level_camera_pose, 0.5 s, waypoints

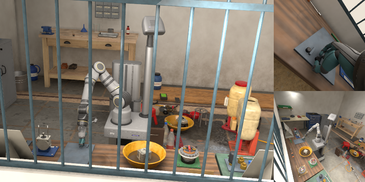R -278 984 1631, 0 100 0, -5 0 -100, 14, tips 15 21 90, 14 58 92, 5 37 62. Base. Camera 1796, 2 35 94, 100 -5 0
R431746658500600500495500400014t500500500i500500500m500500500 B500500500

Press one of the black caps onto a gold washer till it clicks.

R430747658500600500495500400006t500505500i501495500m500500499
